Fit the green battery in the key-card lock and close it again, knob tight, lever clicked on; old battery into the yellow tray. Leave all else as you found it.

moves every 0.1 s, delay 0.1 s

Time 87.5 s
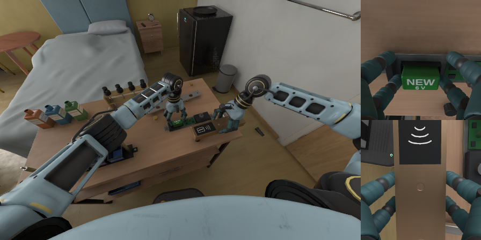C555 R546615326464593488468500595052t518466630i519533631m481533631r481466631e618558277 L494632345505599486594500533061t519539631i519461631m481469634r481531634e445575292

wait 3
L499502498m500512498r500489498
L499501498m500504500r500496500
L499500498t500501500i500499500m500499500r500501500
Lt500504500i500496500m500497500r500503500
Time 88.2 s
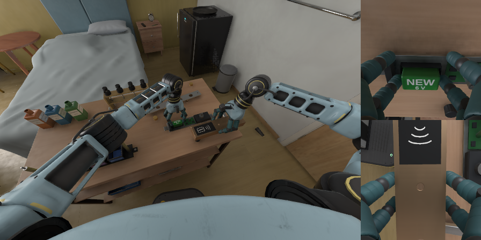C555 R546615326464593488468500595052t518466630i519533631m481533631r481466631e618558277 L494632345505599486594500533061t519539631i519461631m481468634r481531634e445575292

L499499499t500506500i500494500m500495499r500505499
L499497498m500484497r500516497
L499493498t500500499i500499500m500484496r500511497
L499489496502502501500t500497500i500502500m500485496r500506498e498501499
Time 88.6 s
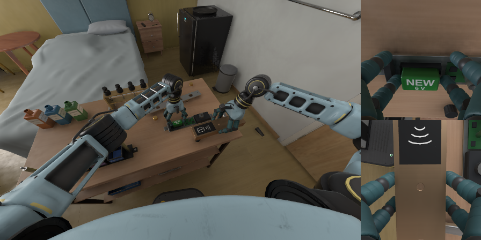C555 R546615326464593488468500595052t518466630i519533631m481533631r481466631e618558277 L494632345505599486594500533070t519544631i519457631m481466633r481537634e445575291

L499487493504504501500m500487497r500499499
L501487490507507502500m500494498
L503488488509509502500m500503500
L504490487510511502500m500506501
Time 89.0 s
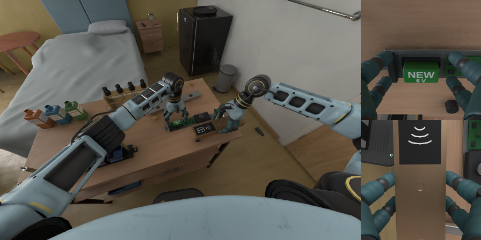C555 R546616326464593488468500595052t518466630i519533631m481533631r481466631e618558277 L495629344503599489595500530066t519541631i519458631m481452630r481543632e443576291

L503492489508509502500r500499500
L502494491506507501500
L500496494m500502501
hold
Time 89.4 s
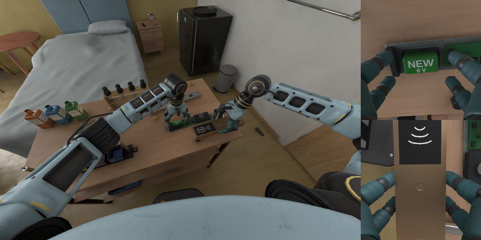C555 R546616326464593488468500595052t518466630i519533631m481533631r481466631e618558277 L496627341500600499598500521066t519541631i519458631m481458631r481542632e439578290

hold
L499500498500501500500
hold
hold
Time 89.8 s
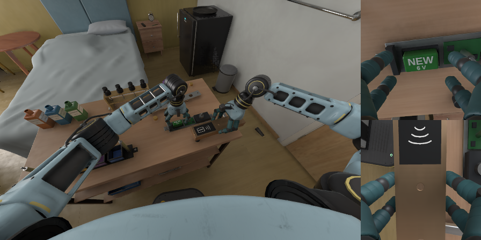C555 R546616326464593488468500595052t518466630i519533631m481533631r481466631e618558277 L496626340500600500598500519066t519541631i519458631m481459631r481542632e438578290

L499499499500504500500t500495500i500505500m500505500r500496500
L499499499500509500500
L500499499500517500500t500495500i500505500
L500500499500523500500t500495500i500505500m500505500r500496500
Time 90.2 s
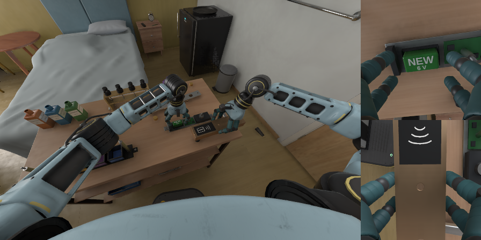C555 R546616326464593488468500595052t518466630i519533631m481533631r481466631e618558277 L496626340500600500599500516060t519537631i519461631m481462631r481540632e438578290

L499500499501529500500t500495500i500505500m500505500r500495500
L499500499501533500500t500495500i500505500m500505500
L499500499500536500500t500495500i500505500m500505500r500495500
L499501499500536500500t500495500i500505500m500505500r500495500
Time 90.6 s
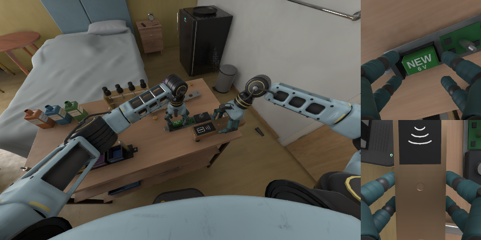C555 R546616326464593488468500595052t518466630i519533631m481533631r481466631e618558277 L496626340500600500599500488049t519532631i519467631m481467631r481535632e437577291

L499500499500537500500t500495500i500505500m500505500r500495500
L499500499500536500500t500495500i500505500m500505500r500494500e500498501
L499500499500537500500t500495500i500505500m500506500r500494500
L499501498500537500500t500494500i500505500m500506500r500494500
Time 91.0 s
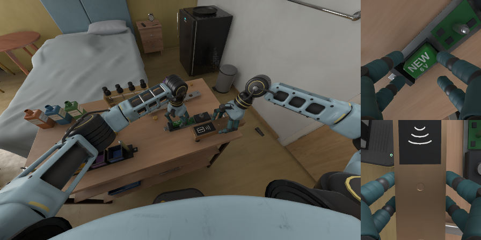C555 R546616326464593488468500595052t518466630i519533631m481533631r481466631e618558277 L496627340500600500588501452038t519526631i519472631m481472631r481530632e437575292

L499501498500537500500t500494500i500505500m500506500r500494500
L499500499500536500500t500494500i500505500m500506500r500494500
L499500499500534499500t500494500i500505500m500506500r500494500
L499500499500531499500t500494500i500505500m500506500r500494500
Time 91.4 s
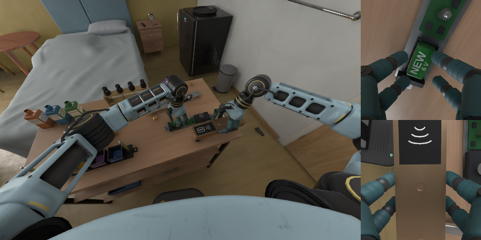C555 R546615326464593488468500595052t518466630i519533631m481533631r481466631e618558277 L496627340499600500563501422025t519519631i519477631m481479631r481523632e436574292

L499500499500526500500t500494500i500505500m500506500r500493500
L499500499500519500500t500494500i500505500m500506500r500494500
L499499499500512500500t500494500i500505500m500506500r500494500
Lt500494500i500505500m500506500r500494500
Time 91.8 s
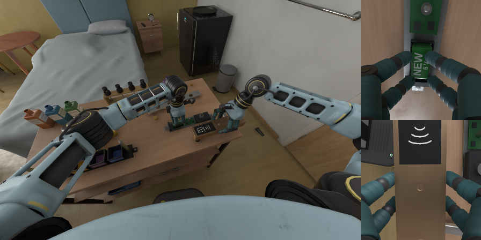C555 R546615326464593488468500595052t518466630i519533631m481533631r481466631e618558277 L496627340500600500537500407012t519512631i519483631m481485631r481516632e436573292

Lt500494500i500505500m500506500r500494500
Li500505500m500506500r500494500
Li500505500m500505500r500494500
Li500505500r500495500
